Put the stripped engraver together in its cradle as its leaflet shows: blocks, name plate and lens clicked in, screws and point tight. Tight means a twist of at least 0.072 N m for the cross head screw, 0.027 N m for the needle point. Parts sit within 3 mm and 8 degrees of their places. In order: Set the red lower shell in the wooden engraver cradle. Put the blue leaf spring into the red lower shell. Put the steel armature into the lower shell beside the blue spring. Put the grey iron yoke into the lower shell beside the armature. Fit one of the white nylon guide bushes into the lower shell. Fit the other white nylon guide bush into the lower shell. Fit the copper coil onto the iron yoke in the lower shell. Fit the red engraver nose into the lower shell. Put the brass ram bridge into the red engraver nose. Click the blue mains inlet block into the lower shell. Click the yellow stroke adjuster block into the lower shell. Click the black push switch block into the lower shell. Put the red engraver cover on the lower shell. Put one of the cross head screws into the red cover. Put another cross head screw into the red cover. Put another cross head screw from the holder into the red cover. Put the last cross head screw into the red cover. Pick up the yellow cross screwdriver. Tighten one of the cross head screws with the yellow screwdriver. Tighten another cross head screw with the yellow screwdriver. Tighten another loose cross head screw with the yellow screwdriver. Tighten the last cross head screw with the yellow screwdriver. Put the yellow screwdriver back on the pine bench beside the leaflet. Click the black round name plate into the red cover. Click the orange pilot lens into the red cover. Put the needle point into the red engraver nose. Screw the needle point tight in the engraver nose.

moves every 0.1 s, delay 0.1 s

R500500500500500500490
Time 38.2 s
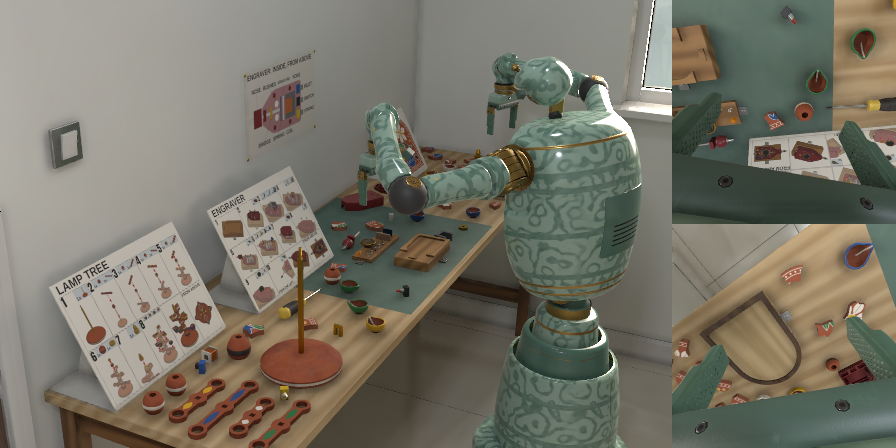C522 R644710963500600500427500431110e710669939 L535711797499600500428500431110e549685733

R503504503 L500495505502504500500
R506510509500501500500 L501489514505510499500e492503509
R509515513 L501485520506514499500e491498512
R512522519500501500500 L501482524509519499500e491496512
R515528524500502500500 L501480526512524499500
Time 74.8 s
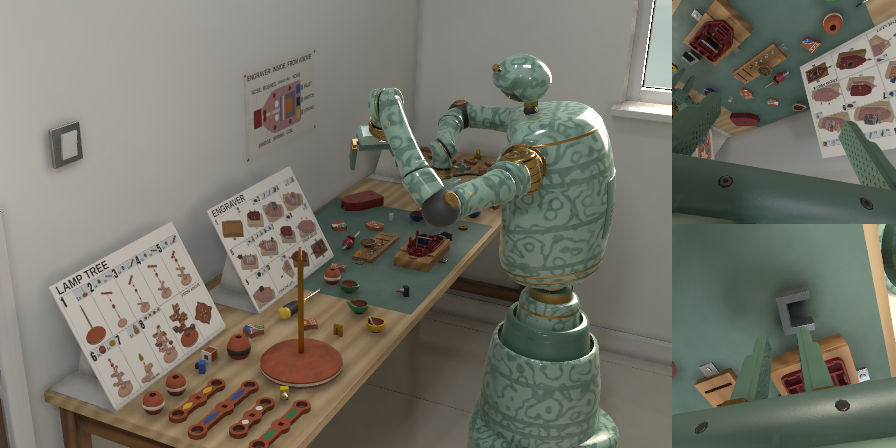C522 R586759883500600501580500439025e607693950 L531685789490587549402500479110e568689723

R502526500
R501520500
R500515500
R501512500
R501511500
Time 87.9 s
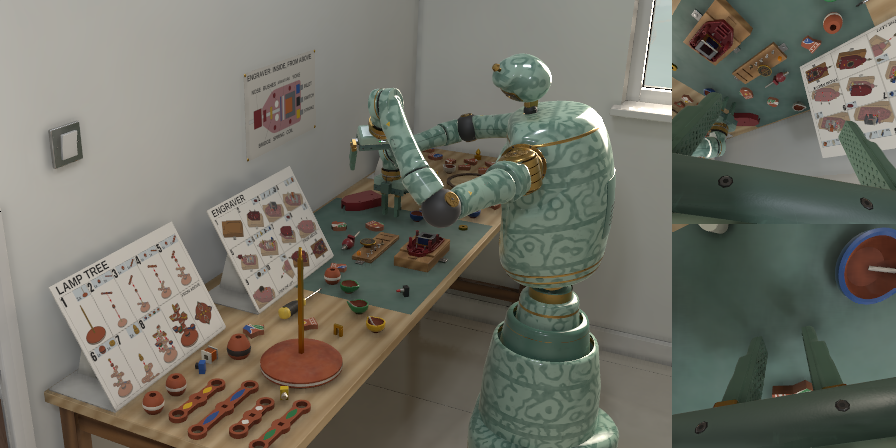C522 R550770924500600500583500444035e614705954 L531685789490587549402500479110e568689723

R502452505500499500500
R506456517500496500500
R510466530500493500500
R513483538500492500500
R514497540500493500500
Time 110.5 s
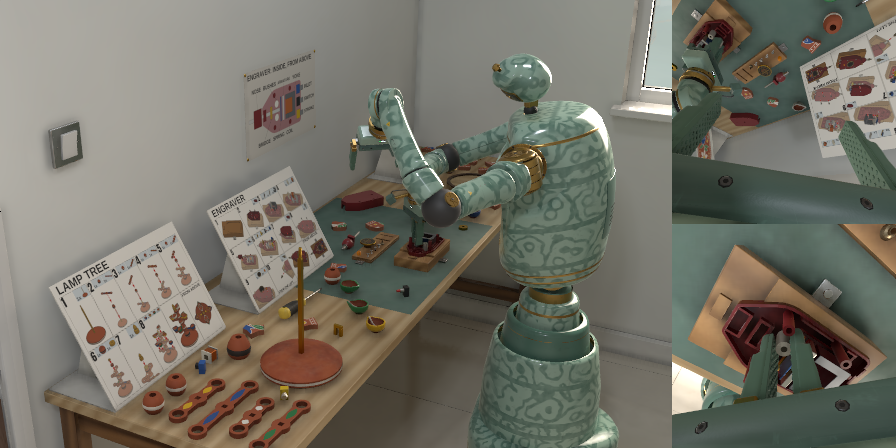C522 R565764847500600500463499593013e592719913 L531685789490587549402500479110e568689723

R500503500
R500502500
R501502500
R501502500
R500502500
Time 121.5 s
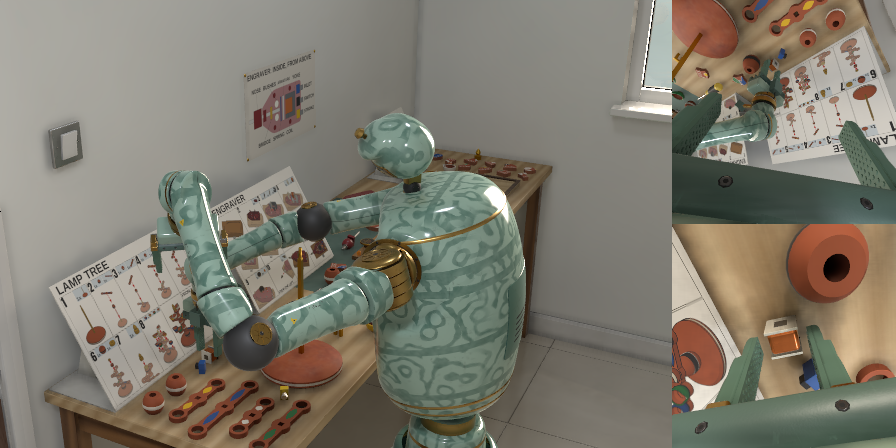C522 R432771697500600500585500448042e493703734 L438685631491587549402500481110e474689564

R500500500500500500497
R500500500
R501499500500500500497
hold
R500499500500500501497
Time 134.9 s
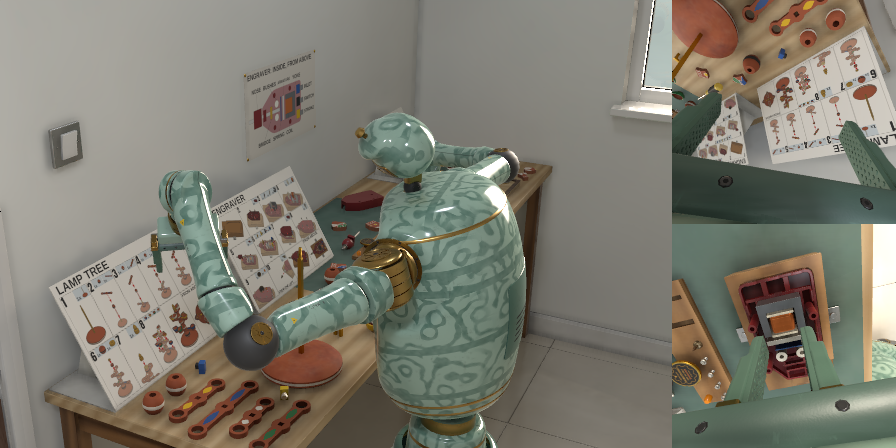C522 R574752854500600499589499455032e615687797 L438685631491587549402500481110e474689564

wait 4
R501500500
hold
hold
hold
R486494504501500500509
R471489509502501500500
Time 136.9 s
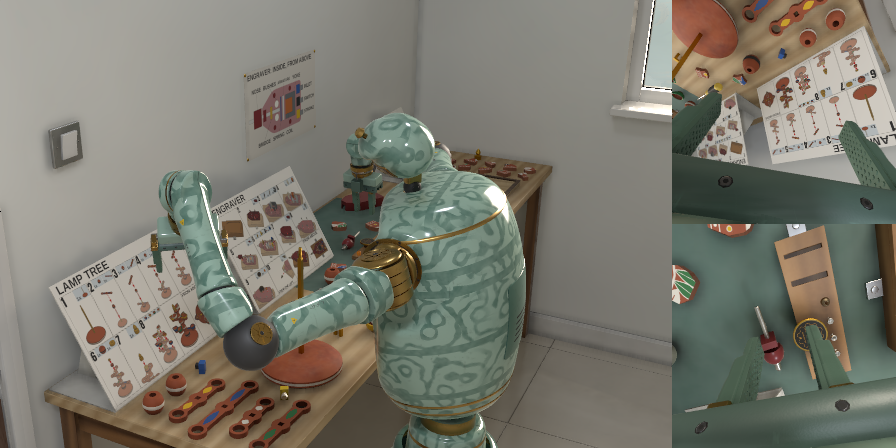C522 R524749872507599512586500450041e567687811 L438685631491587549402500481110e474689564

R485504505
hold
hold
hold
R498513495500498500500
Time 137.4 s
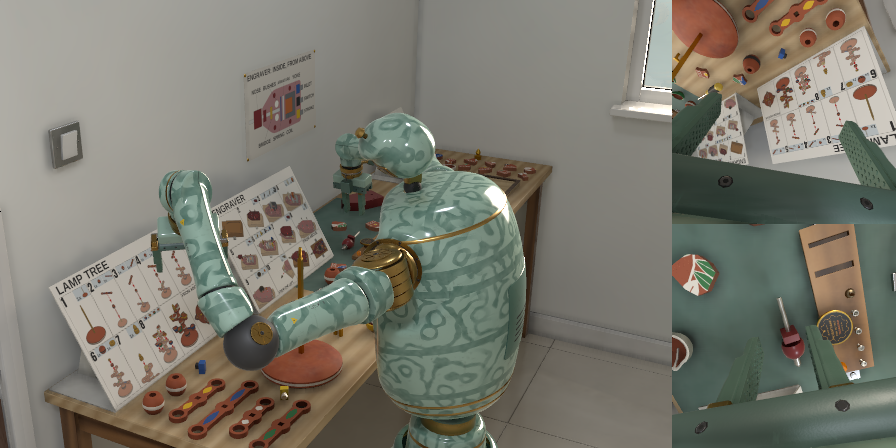C522 R520750873507599513586500450041e562688811 L438685631491587549402500481110e474689564

R495526491500495500500
R495531490500494500500
R496528492500495500500
R498523494
R499519497
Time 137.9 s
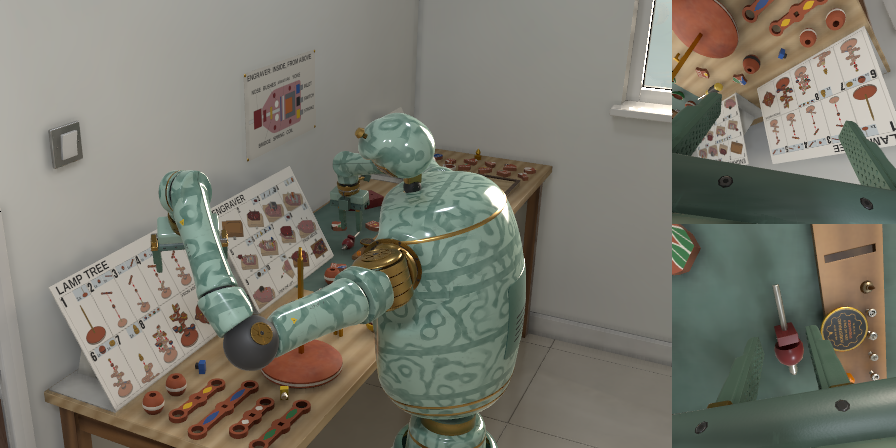C522 R518764869507599513590499457041e562692811 L438685631491587549402500481110e474689564

R500515499
R500512499
R500511499
R501511500
R500506500
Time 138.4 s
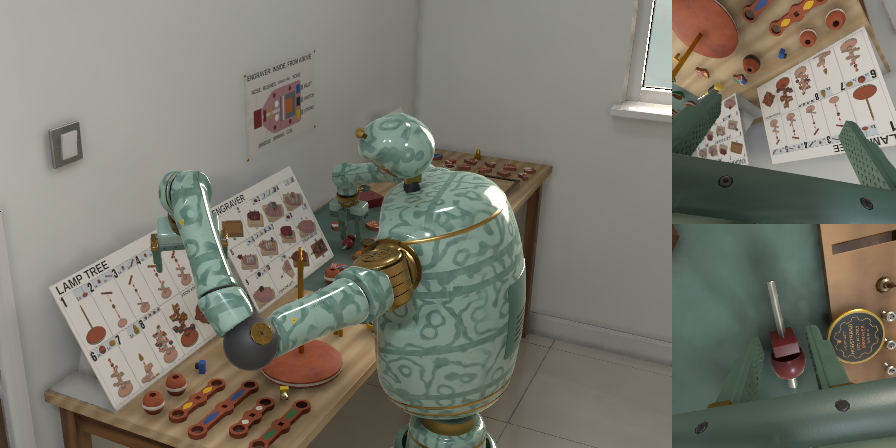C522 R518772869507599513590500457041e560696810 L438685631491587549402500481110e474689564

hold
hold
hold
R501500500500500501493
hold
R501500500500500500493
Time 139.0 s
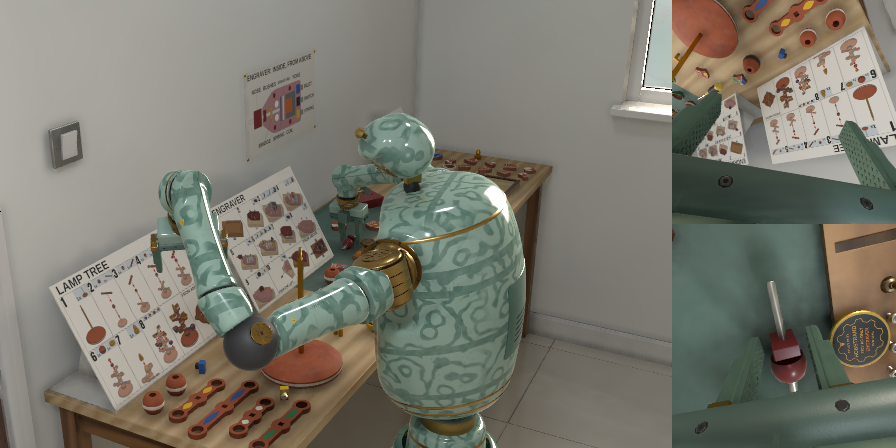C522 R517773869506599513590500457034e560696810 L438685631491587549402500481110e474689564

R500499500
R500499500500500500493
hold
R500500500500500500493
hold
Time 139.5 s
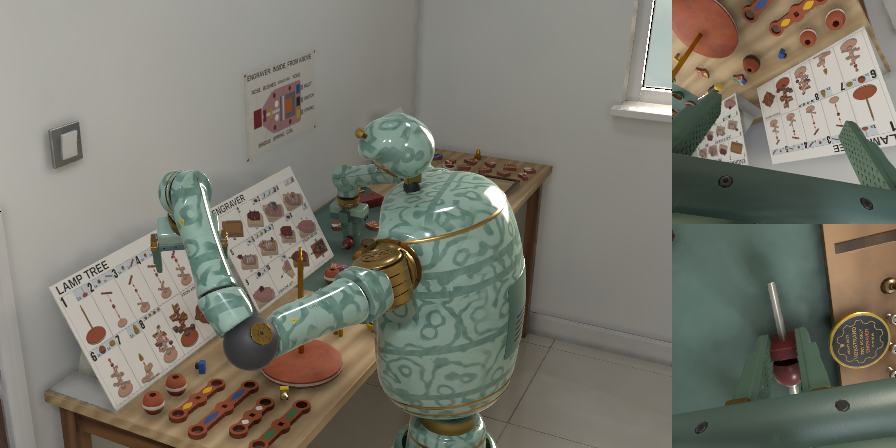C522 R518773869506599513590500457022e560696810 L438685631491587549402500481110e474689564

R500498499500500500493
R501489500
R501478500
R501467499
R504459497
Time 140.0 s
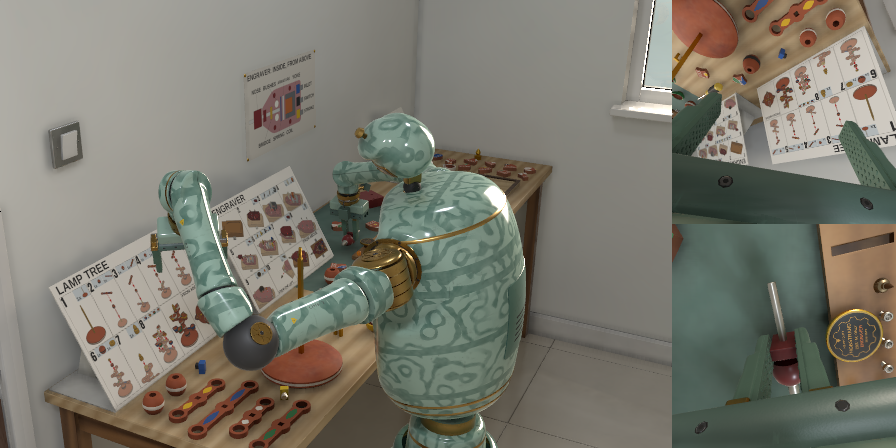C522 R518766869506599513590500457021e563693811 L438685631491587549402500481110e474689564

R513457491499500500500
R524461484498500501500
R535474476496501502500
R541487471495501502500
R544496469494501501500
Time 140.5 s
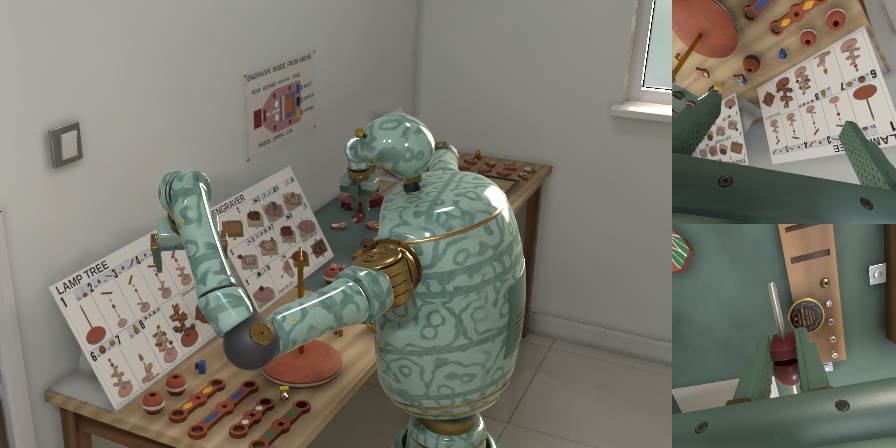C522 R527749862504599512590501456021e580687811 L438685631491587549402500481110e474689564

R545499468494501501500e551499485
R546501468494500502500e551503481
R545502468494500502500e548502477
R542506470495501501500e541500477
R538510473496501501500e534501478
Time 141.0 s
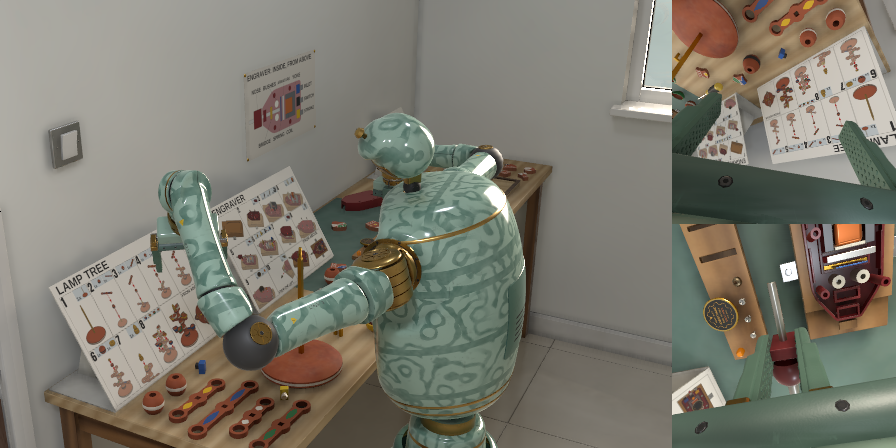C522 R553748844501600503590501456021e612687799 L438684631491587549402500481110e474689564

R530513479
R523514484498500500500
R513510491
hold
hold
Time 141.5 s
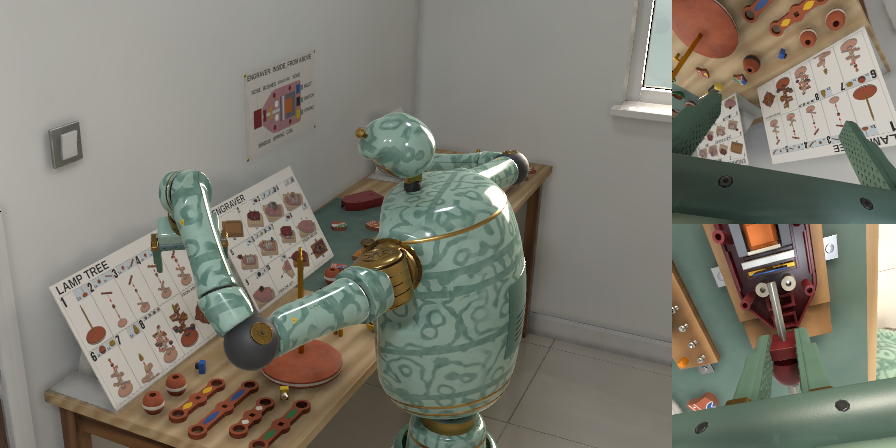C522 R565754835500600500589500455021e621687792 L438685631491587549402500481110e474689564

hold
R501500501505498499500
R501501502509496497500
R501502502
R501503501502499499500
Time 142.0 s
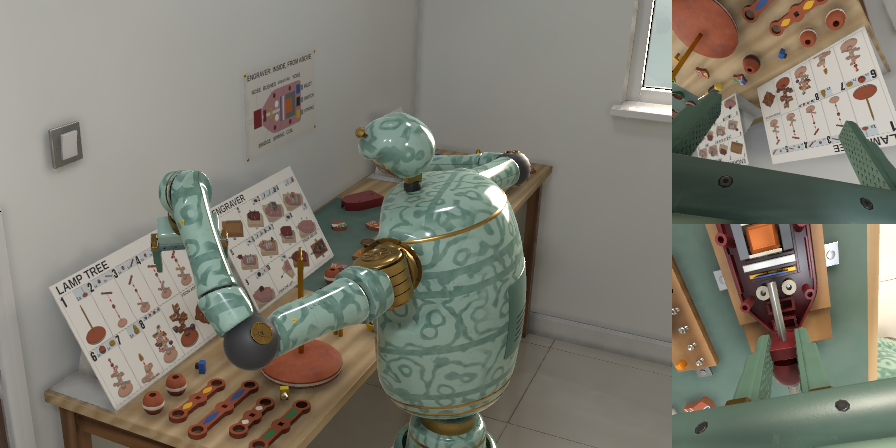C522 R565755836503600507591501458021e621687792 L438685631491587549402500481110e474689564

R501504500
R500505499
R500508499e500504500
R500511500e500505500
R500510500
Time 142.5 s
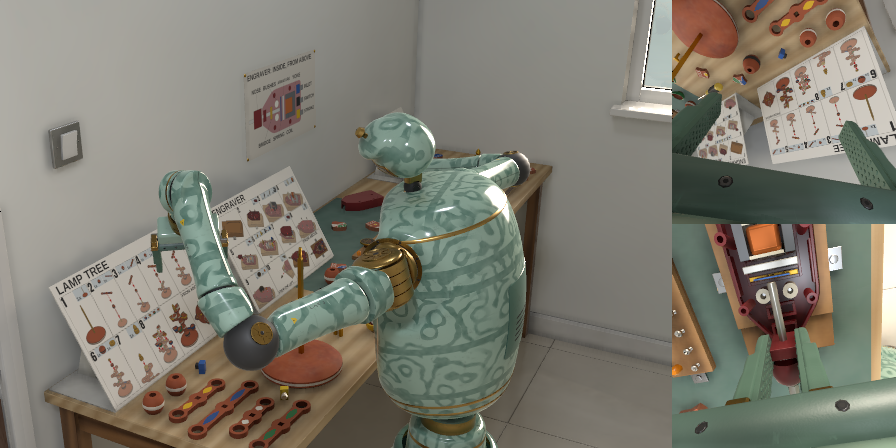C522 R565759836503600508591501458021e621688792 L438685631491587549402500481110e474689564

R500506500
hold
hold
hold
R501501500
R501502499
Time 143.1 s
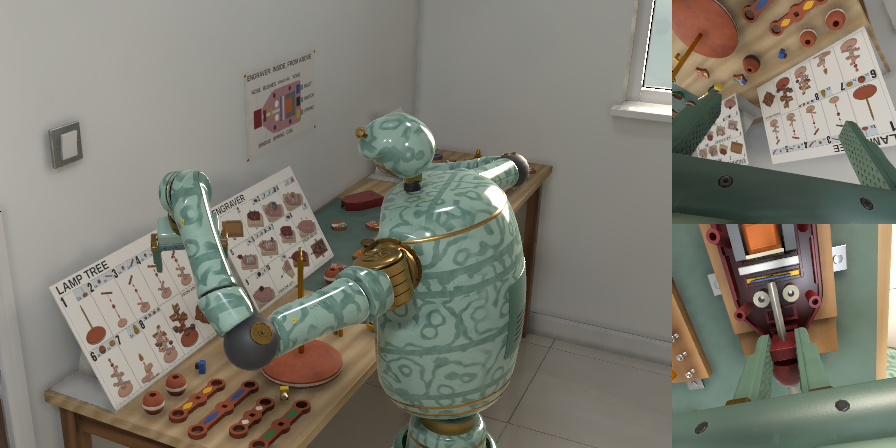C522 R565761836503600508591501458021e621689792 L438685631491587549402500481110e474689564

R500502499501500500500
R500502500
R500502500
R500502500
R500502500
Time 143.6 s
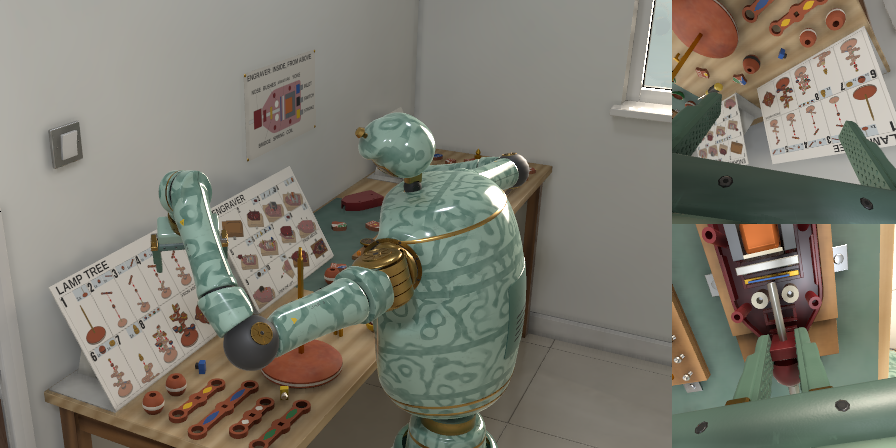C522 R565763836503600509591501458021e621689792 L438685631491587549402500481110e474689564

R501502500
R500502499
R500499500
hold
R501500500
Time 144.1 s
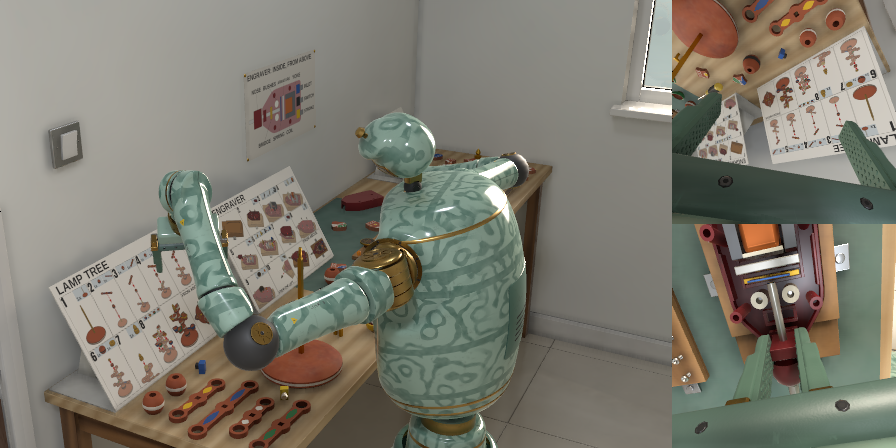C522 R565763836503600509591501458021e621689792 L438685631491587549402500481110e474689564

hold
hold
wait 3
R499500499
hold
hold
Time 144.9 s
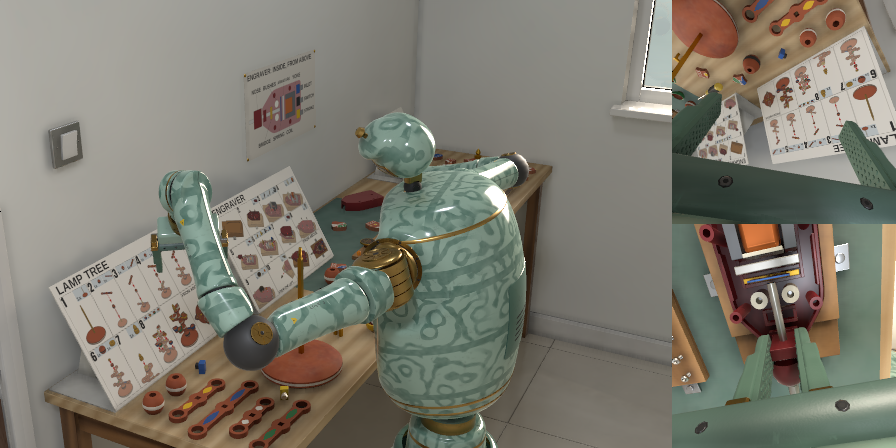C522 R565763835503600509591501458021e620689792 L438685631491587549402500481110e474689564

R500500499
R501500499
hold
R501500501
hold
R500501501
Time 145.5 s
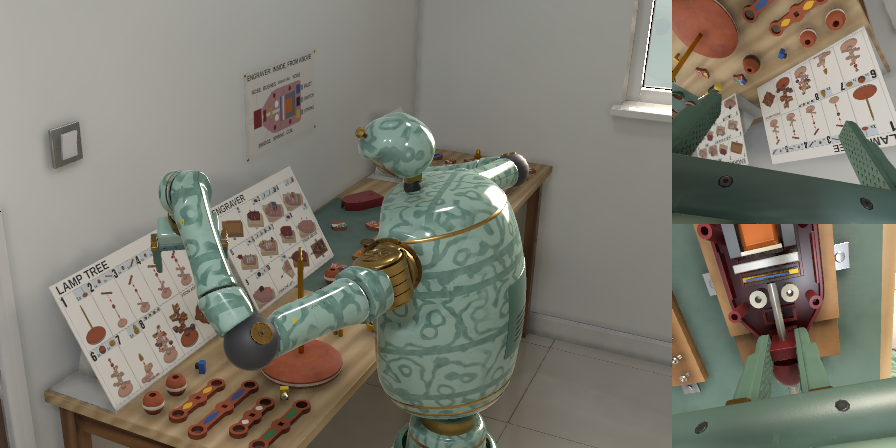C522 R565764835503600509591501458021e621689792 L438685631491587549402500481110e474689564

hold
hold
R500500500
hold
R500501499
R500502499
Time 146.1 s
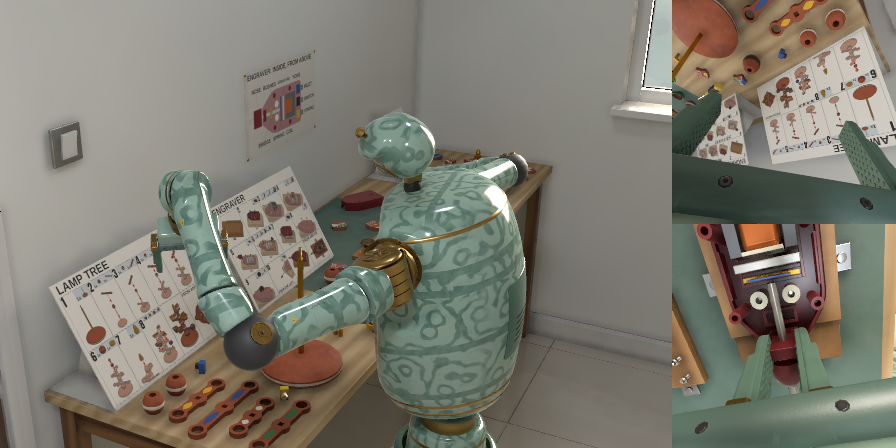C522 R565764835503600509591501458021e620689793 L438685631491587549402500481110e474689564

R501502500
R501502501
hold
hold
R500500500
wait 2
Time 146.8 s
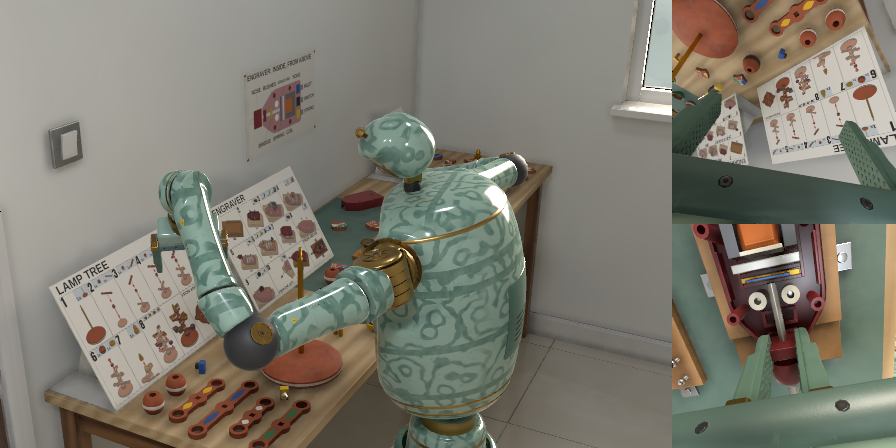C522 R565765835503600509591501458021e620689793 L438685631491587549402500481110e474689564

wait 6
R500500500500500500510
R500500500500500500505
hold
hold
R501498500
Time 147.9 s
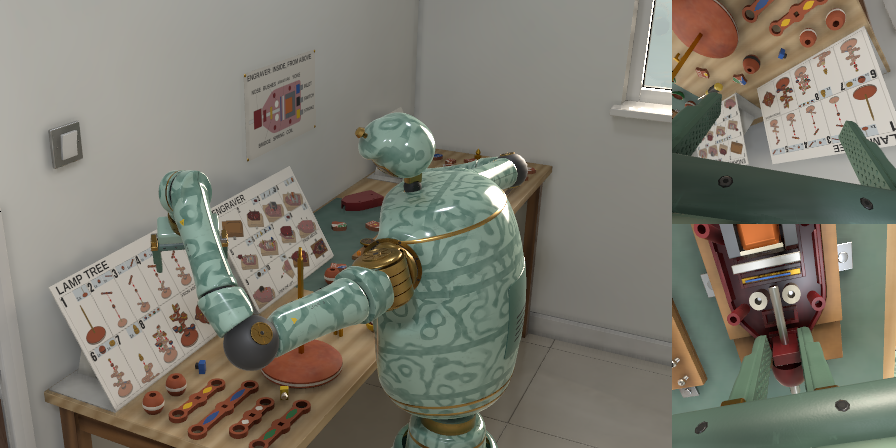C522 R564765835503600509591501458026e620689793 L438685631491587549402500481110e474689564

R501496500
R500493500
R500488500
R501483500
R500481500
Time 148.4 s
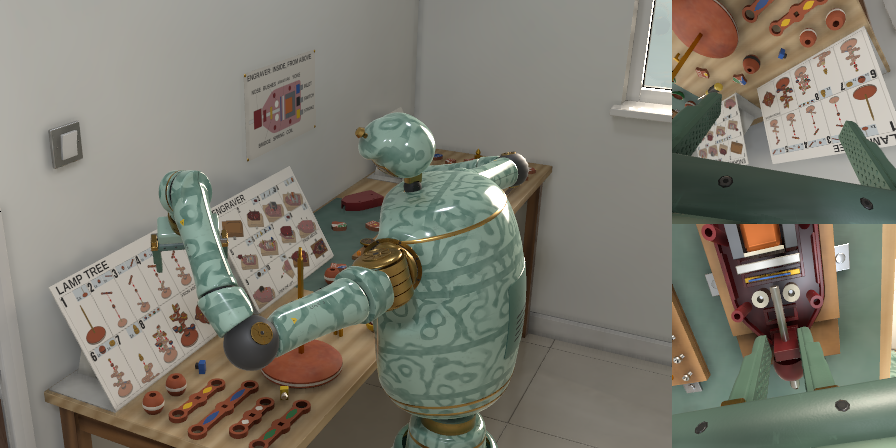C522 R565762836503600509591501458026e621688792 L438685631491587549402500481110e474689564

R500483499
R500491500
hold
hold
hold
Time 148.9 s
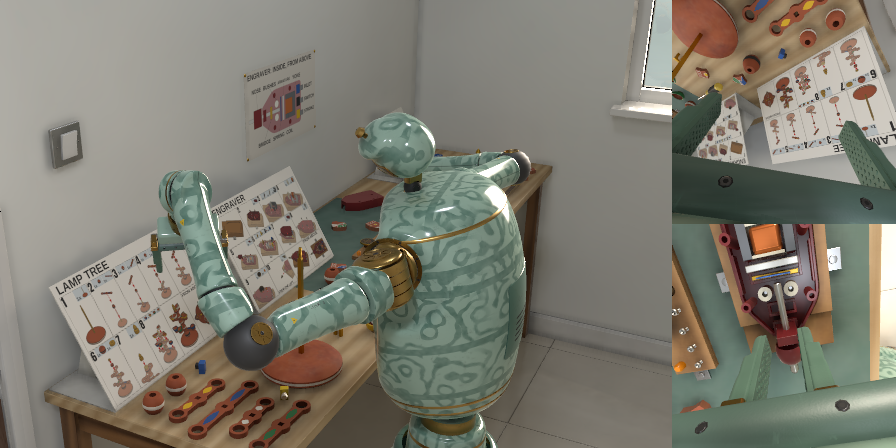C522 R565755836503600509591501458026e621686792 L438685631491587549402500481110e474689564

R493489489500500500510
R484481478e500497500
R473482471499500501500e494497505
R463488468e484496513
R457493468e475497519
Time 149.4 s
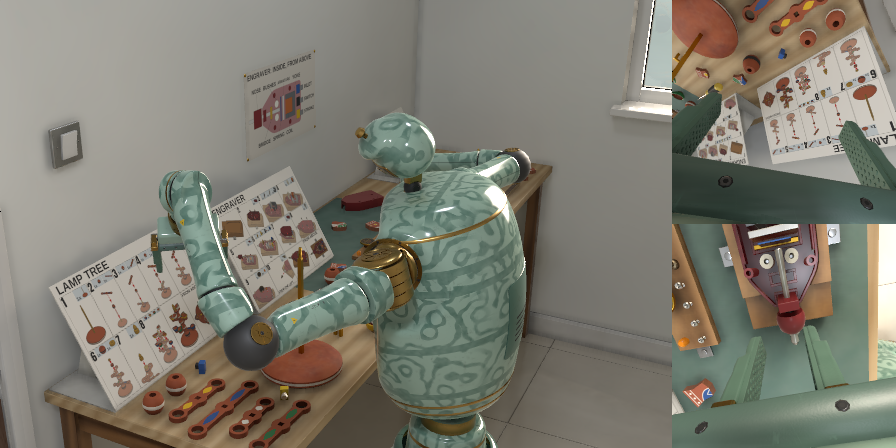C522 R556749826502600509591502458036e619685794 L438685630491587549402500481110e474689564

R454497469498500500500e469499522
R454500469e463501523
R454500470e462502521
R454499470499500501500
R454500469498500501500
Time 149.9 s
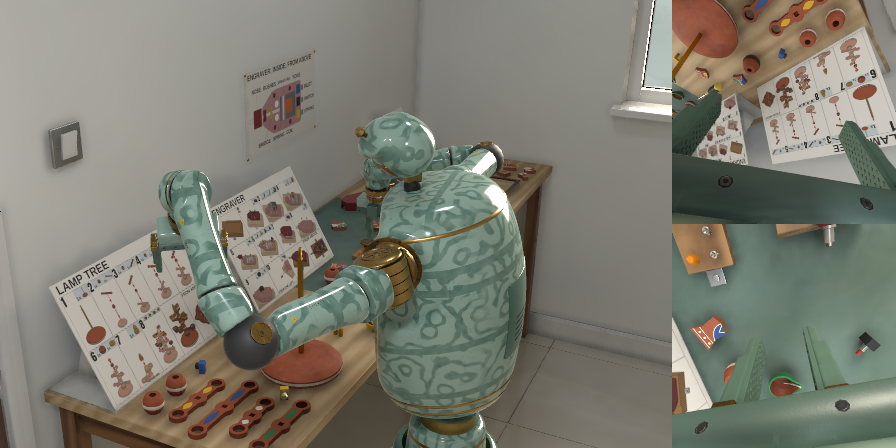C522 R531748810503600507591501458036e599685806 L438685631491587549402500481110e474689564

R454499470498499501500
R454499470
R455500469499500501500
R456500468499500501500
R459499465498499501500e450501500
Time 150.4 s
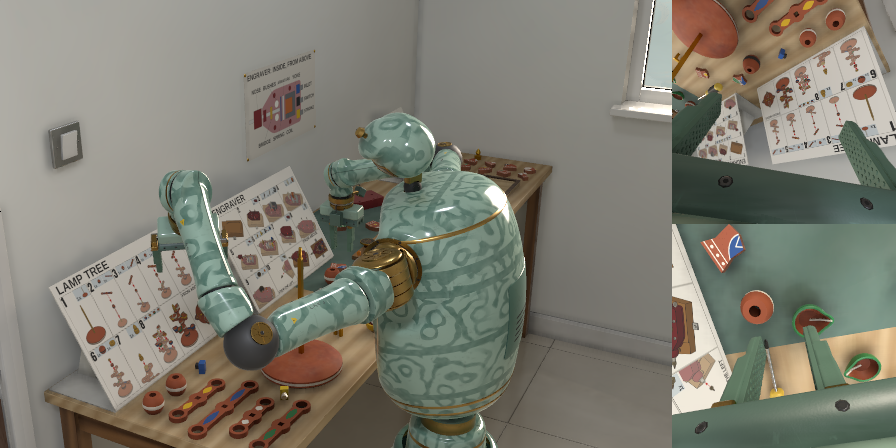C522 R508748795502600505591500459036e577688811 L438685631491587549402500481110e474689564

R463499461e451499497
R469499456499500501500
R475500452499500501500
R484499449
R495499447498499501500
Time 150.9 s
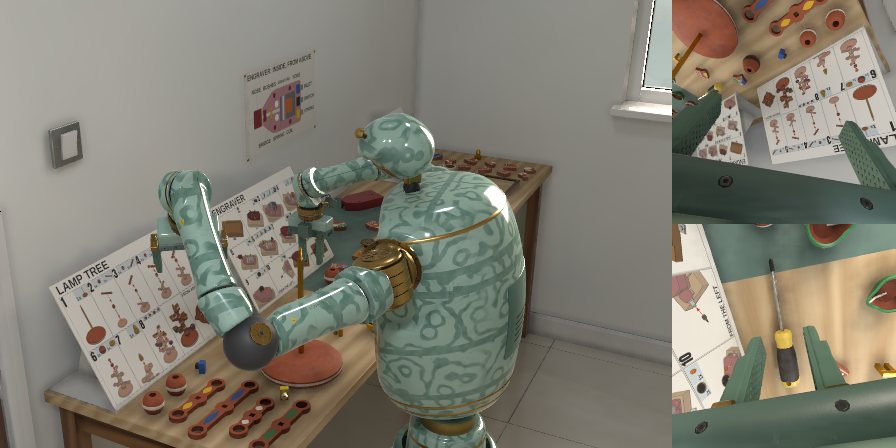C522 R488748771501600503591500459036e546689807 L438685631491587549402500481110e474689564

R511499449
R525499454
R535499459498500501500
R540500463
R538501465
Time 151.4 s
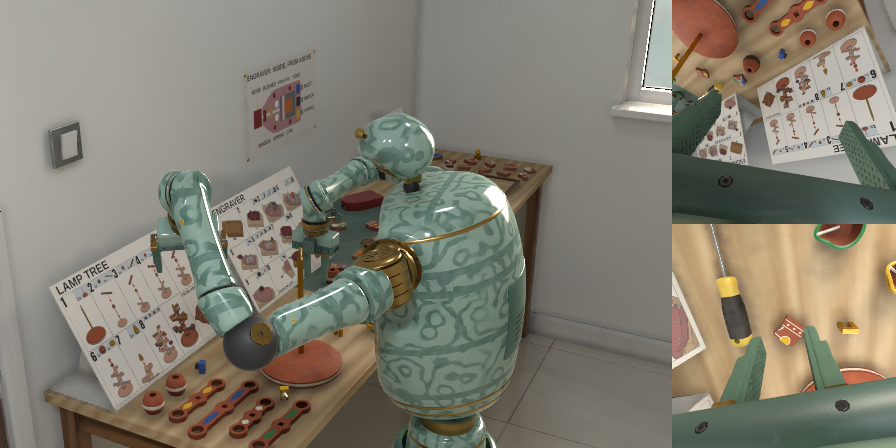C522 R496748747500600501592501460036e538688805 L438685631491587549402500481110e474689564

R531502465
R517504468
R504506473
R500504484499500499500
R500501495
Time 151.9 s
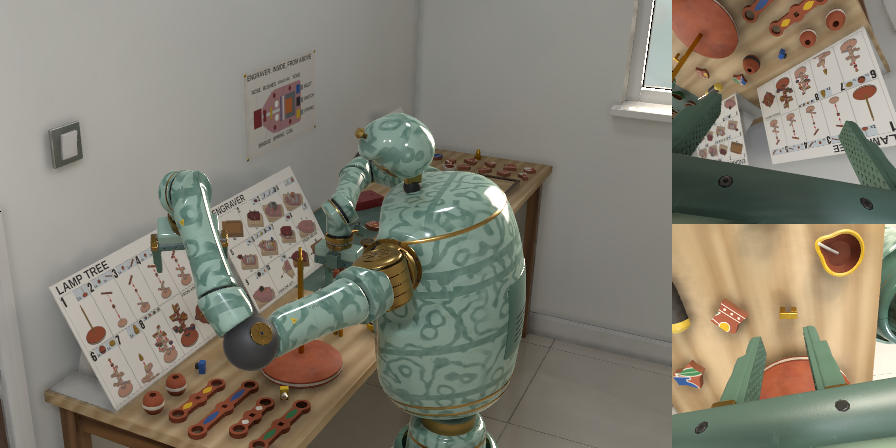C522 R508750730499600501592501460036e527688798 L438685631491587549402500481110e474689564

hold
hold
R500514500500507500500
R500528500500513500500
R501532501499514500500
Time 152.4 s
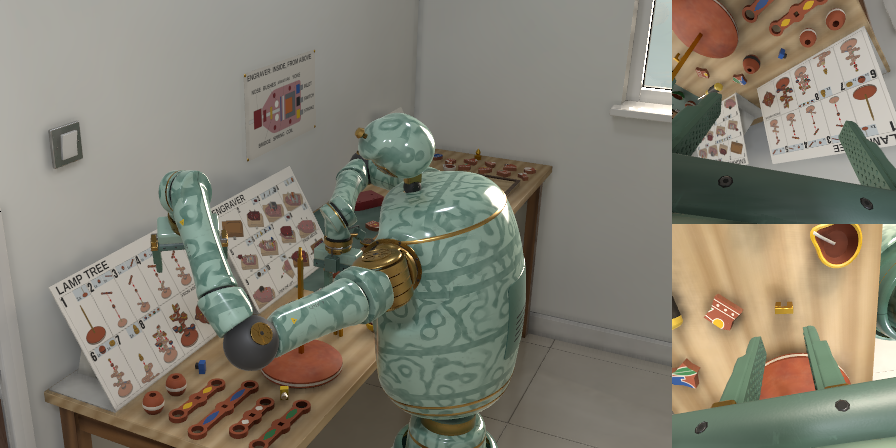C522 R508754728500600500589500454036e526693797 L438685630491587549402500481110e474689564

R501529501499512500500
R501524501500507500500
R500519500
R501515499
R501512500
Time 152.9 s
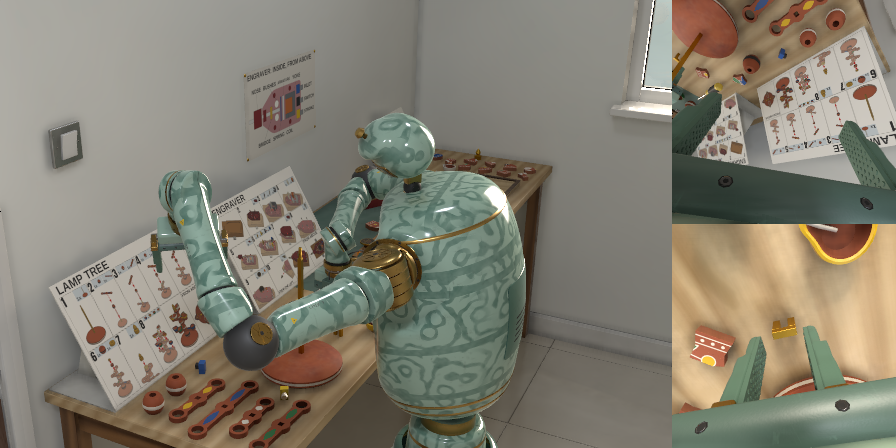C522 R508767729500600500581500441036e527700797 L438685631491587549402500481110e474689564

R500511500
R500511500
hold
R501502500
hold
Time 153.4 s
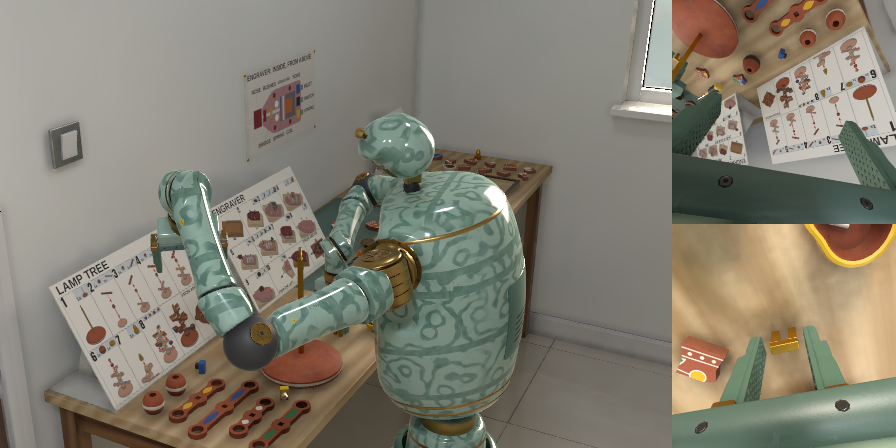C522 R508773729500600500581500442036e528705797 L438685631491587549402500481110e474689564

hold
R500499500500500501497
hold
R500500500500500500500
R500500500500500500497
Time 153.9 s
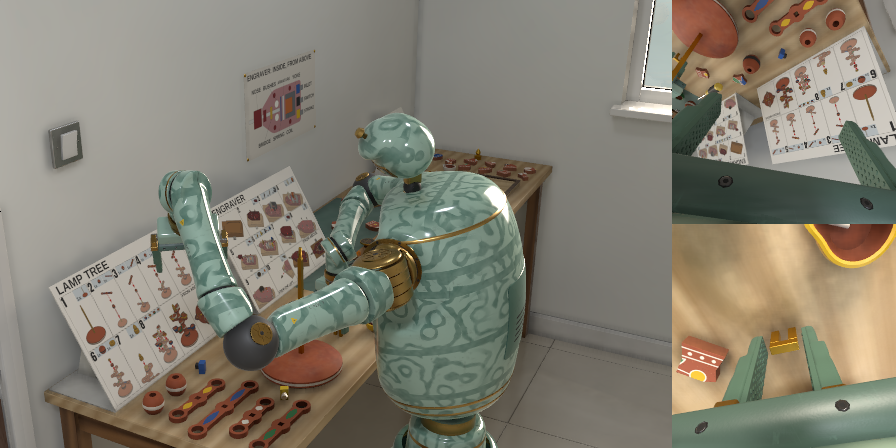C522 R508773729499600500581500442033e528705797 L438685631491587549402500481110e474689564

hold
R501499500500500500497
hold
R500500500500500500497
R500500500
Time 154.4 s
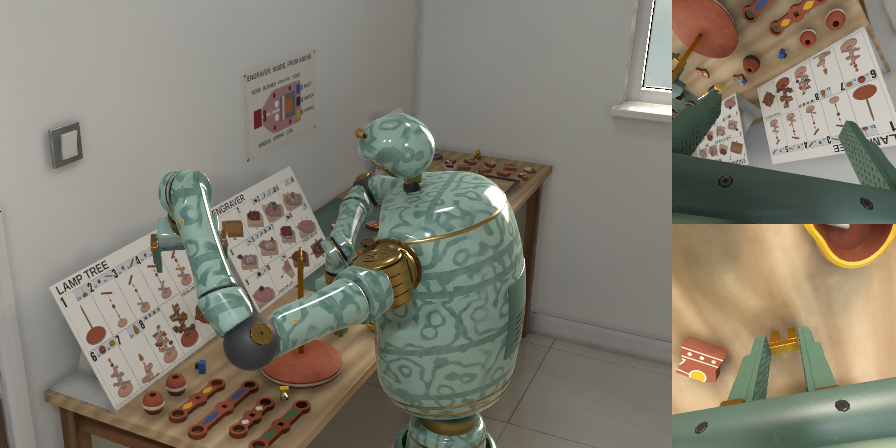C522 R508773729500600500581500442024e528705797 L438685631491587549402500481110e474689564

R501500500500500500497
hold
R500499500500500500497
R500498500
R500490500
R500479500
R500467500
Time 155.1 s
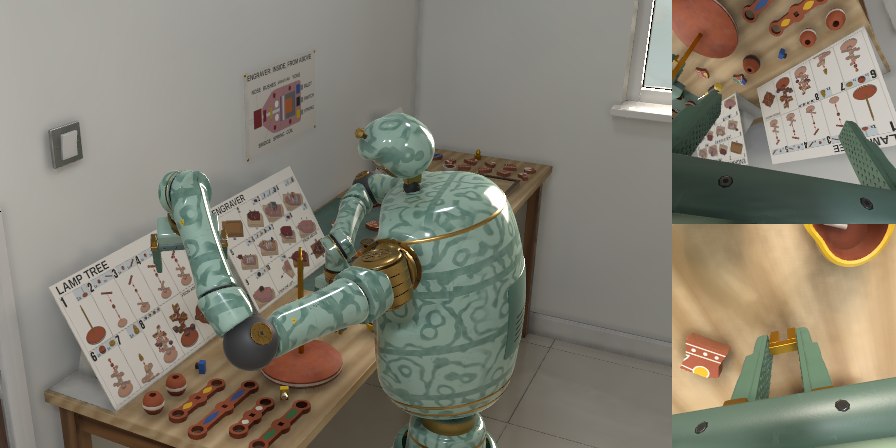C522 R508770729500600500581500442024e528704797 L438685631491587549402500481110e474689564

R499459503
R495457513
R490460524500499500500
R485473536
R482487545501499499500
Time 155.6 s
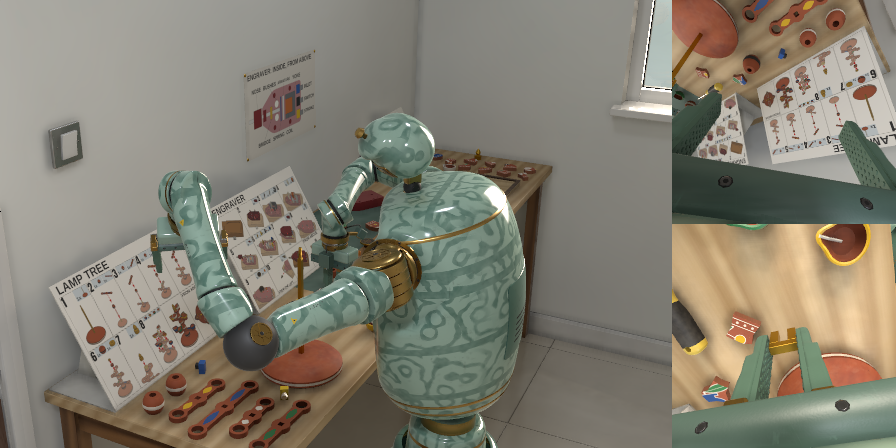C522 R505749736499600499582501442024e531688801 L438685631491587549402500481110e474689564

R486496551501498499500
R494499553500498500500
R503500554500498501500
R511501553
R518501551501498500500
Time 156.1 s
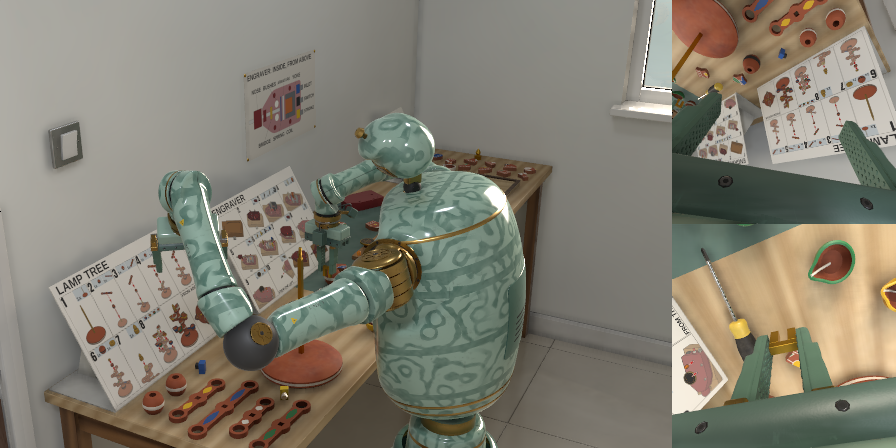C522 R502748763499600499584500445024e554687810 L438685631491587549402500481110e474689564

R522500549501498500500
R528500547501498500500
R532500544501498500500
R535499541501498500500
R538500538501498500500
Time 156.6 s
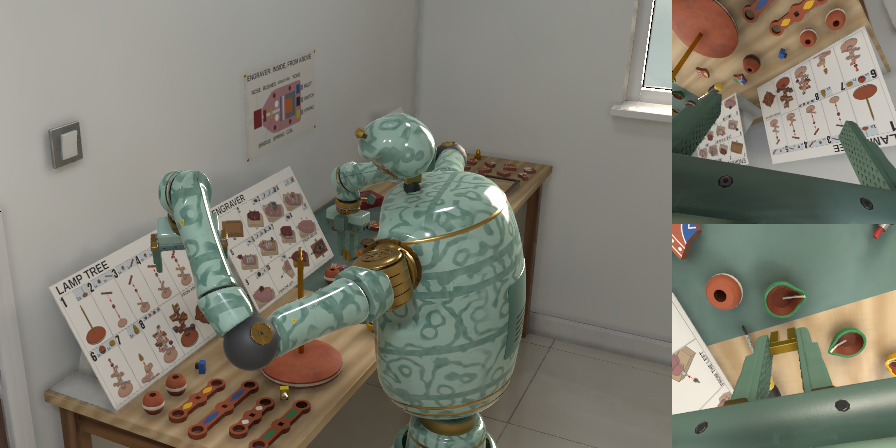C522 R516748789499600499586500448024e582687810 L438685631491587549402500481110e474689564

R539500537
R539500537501498500500
R539500538
R539500538500498499500e534501482
R539499537e528503483
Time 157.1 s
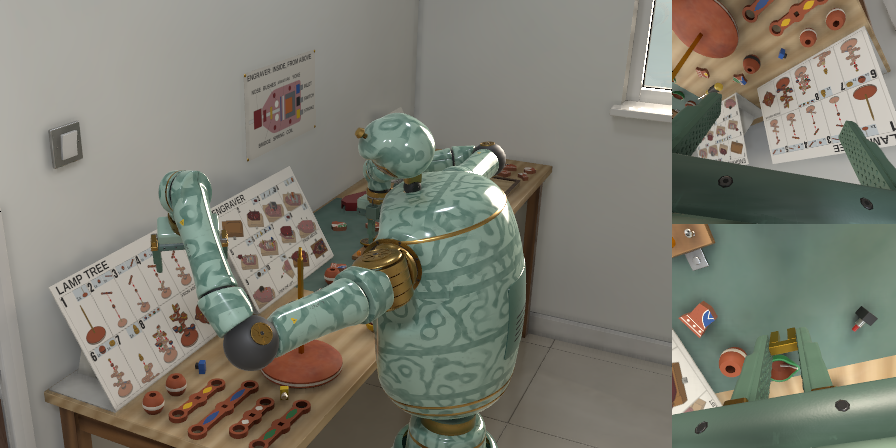C522 R537748809499600500587501451024e607684802 L438685631491587549402500481110e474689564

R539500537501498500500e525502483
R540500537e522502484
R539502536e515504488
R534506535500499499500e510504492
R529510533e505504496
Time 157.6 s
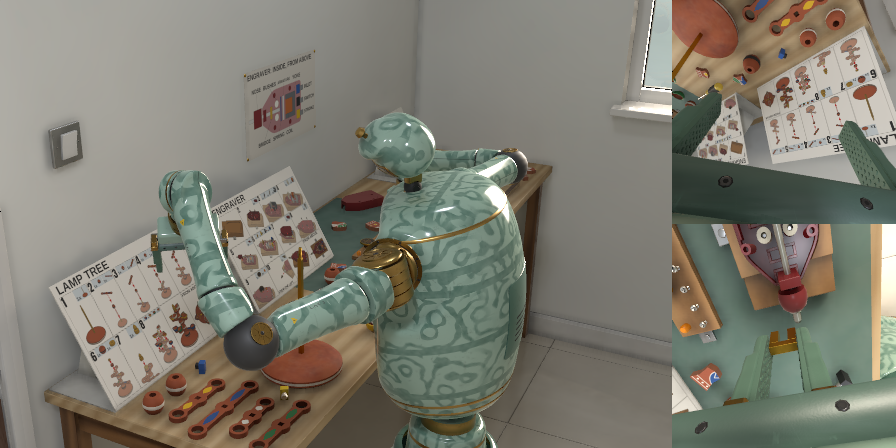C522 R558749829499600499589501454024e620686793 L438685631491587549402500481110e474689564

R521514528501499500500e501506499
R514515521e497507502
R507510512e496504503
hold
hold
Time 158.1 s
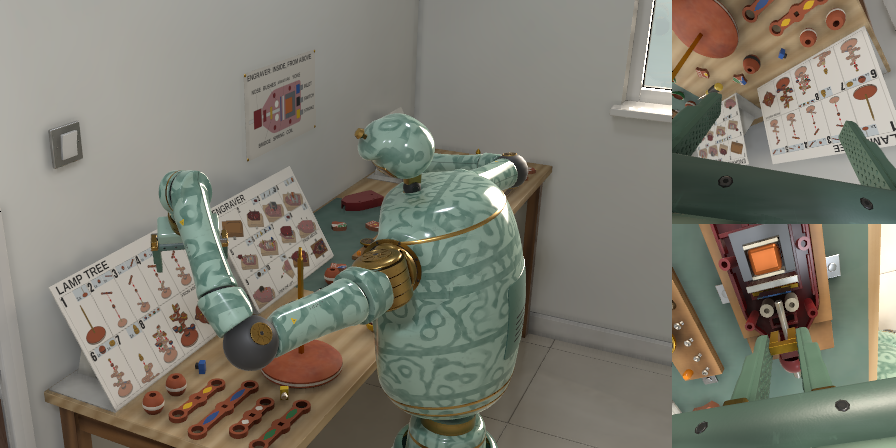C522 R567755840499600499589501455024e620689793 L438685631491587549402500481110e474689564

hold
R500500500
R500502500
R500503500500499499500
R500504500
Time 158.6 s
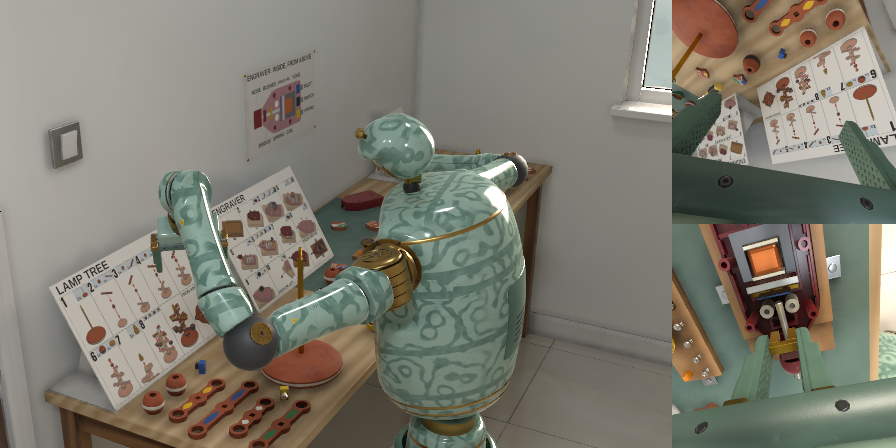C522 R567756840500600500589500455024e620689793 L438685631491587549402500481110e474689564

R500505500
R500504500
R500503500
R500502500
R500502500
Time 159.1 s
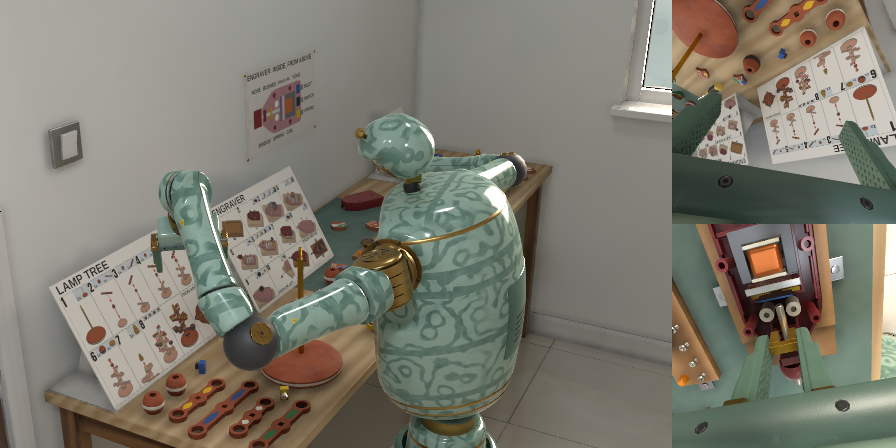C522 R567758840500600500590500456024e619689793 L438685631491587549402500481110e474689564

R501502499
R501502499
R500503500
R500505500
R500505500
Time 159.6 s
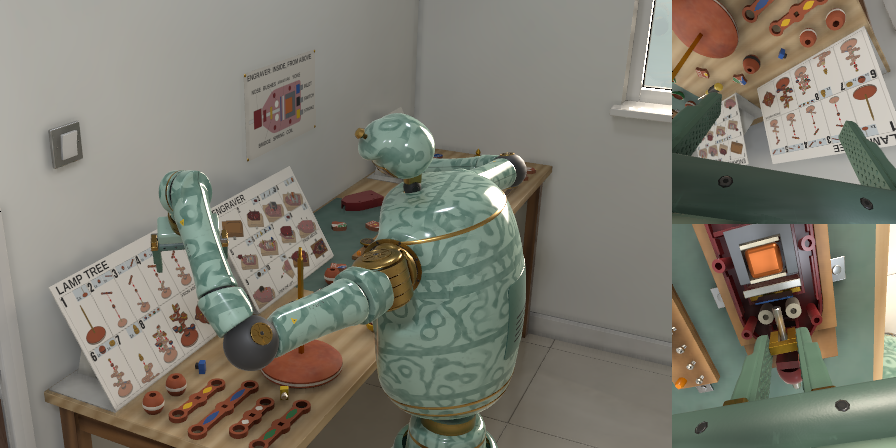C522 R567760840500600500590500456024e619689793 L438685631491587549402500481110e474689564

R501505500
R501504500
R500503500
R500502500
R500502500
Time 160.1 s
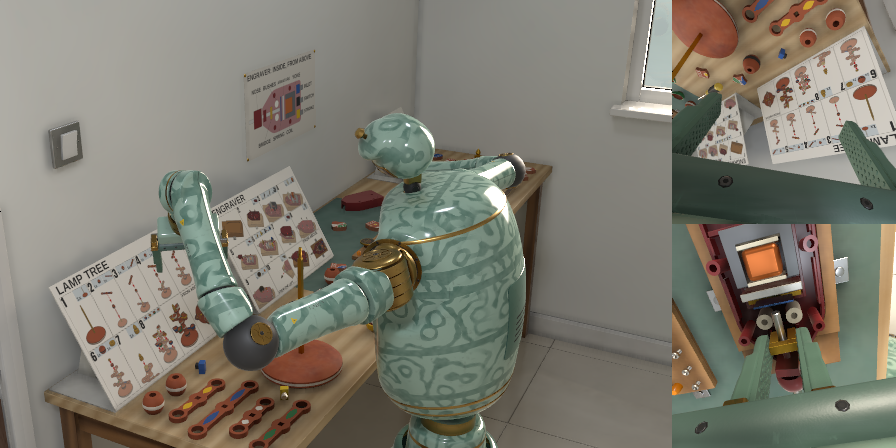C522 R567763840500600500590500456024e619689794 L438685631491587549402500481110e474689564

R500502499
R500502499
R501502500
R501502500
R500502500
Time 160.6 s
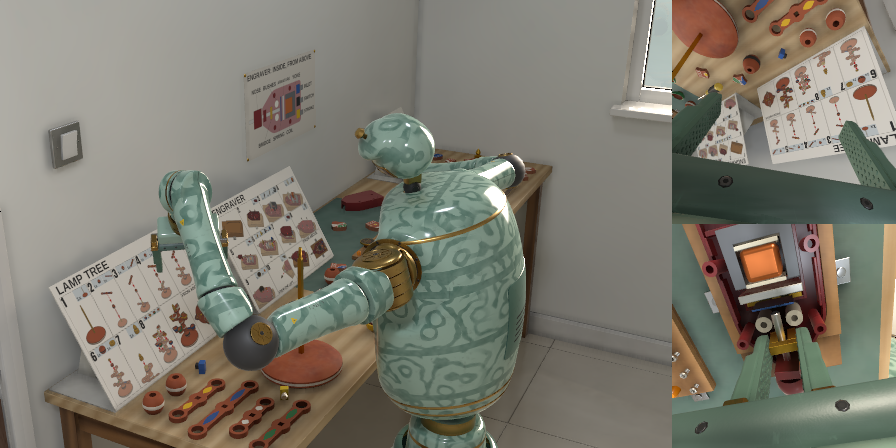C522 R567764840500600500590500456024e619689794 L438685631491587549402500481110e474689564

R500502499
R500502500
hold
R500499500
hold
